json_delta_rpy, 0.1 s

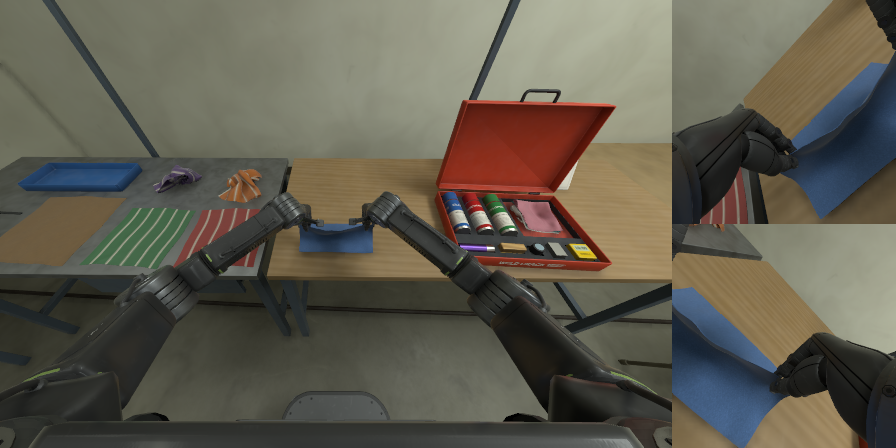R 616 -98 75, 3 0 -100, 100 8 3, 0, tips 13 29 106, 18 41 105, 2 41 107, -11 38 103, -23 40 92. L 611 97 75, 2 0 -100, -100 9 -2, 0, tips 14 -30 106, 20 -41 105, 4 -41 106, -10 -38 102, -24 -40 92. Base. Head 0 49. Camera 133 0 636, 66 0 -75, 0 -100 0

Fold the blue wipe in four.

{"right": {"position": {"x": 5.9, "y": 0.1, "z": -6.7}, "rotation": {"roll": -0.2, "pitch": 1.4, "yaw": 0.0}}, "left": {"position": {"x": 6.2, "y": 0.4, "z": -6.5}, "rotation": {"roll": 0.3, "pitch": 1.9, "yaw": -0.1}}}
